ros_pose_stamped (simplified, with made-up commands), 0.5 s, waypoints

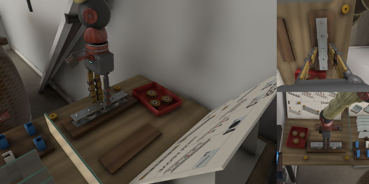R 493 183 60, -1 -1 -100, -94 34 0, 46. Camera 790 -201 418, -32 76 -56, 91 42 5
pose: {position: {x: 0.4929, y: 0.1831, z: 0.0596}, orientation: {x: 0.574, y: -0.819, z: 0.000, w: 0.004}}
gripper: {position: 0.0455}

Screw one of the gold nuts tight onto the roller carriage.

pose: {position: {x: 0.4807, y: 0.1736, z: 0.0828}, orientation: {x: 0.574, y: -0.819, z: 0.000, w: 0.001}}
gripper: {position: 0.0385}
